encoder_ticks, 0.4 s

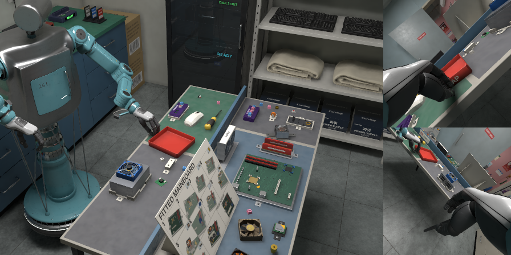R joints 38 88 -29 133 77 -57 23, 407 -309 1012, 0 1 -100, 90 43 0, 42, tips 15 18 124, 21 75 125, 4 75 125. L joints 38 33 -51 102 -11 -64 67, 592 197 861, 42 6 -91, -90 -12 -42, 5, tips 15 -37 124, 21 -57 126, 4 -56 125. Torso joints 305. Base. Camera 1641 -942 1987, -48 66 -58, 81 59 1
2482,3051,1714,3563,2921,1396,2306,42,15,18,124,21,75,125,4,75,125,2480,2421,1469,3205,1924,1315,2806,5,15,-37,124,21,-57,126,4,-56,125,305,0,0,2048

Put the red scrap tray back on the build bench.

2482,3052,1714,3564,2921,1397,2306,42,15,18,124,21,75,125,4,75,125,2483,2428,1476,3230,1949,1293,2792,4,15,-37,124,21,-57,125,4,-57,125,305,0,0,2048
